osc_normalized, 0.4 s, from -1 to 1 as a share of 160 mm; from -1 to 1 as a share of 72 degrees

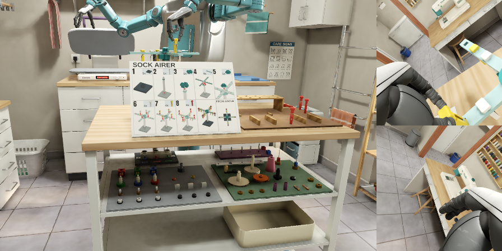R 389 -552 1311, 0 0 -100, 100 0 0, 96, tips 15 -12 123, 21 106 124, 4 106 125. L 488 260 1239, 2 1 -100, -87 49 -1, 7, tips 16 -31 124, 16 -61 125, 6 -44 63. Base. Camera 1560 1115 1208, -78 -56 -27, -59 81 2

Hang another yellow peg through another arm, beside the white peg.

[0.000, 0.000, 0.000, 0.000, 0.000, 0.000, -1.00, 0.000, 0.000, 0.000, 0.000, 0.000, 0.000, 0.000, 0.000, 0.000, 0.007, -0.001, -0.230, 0.000, 0.000, 0.007, 1.00, 0.000, 0.000, 0.000, 0.000, 0.000, 0.000, 0.000, 0.000, 0.000, 0.000, 0.000, 0.000]
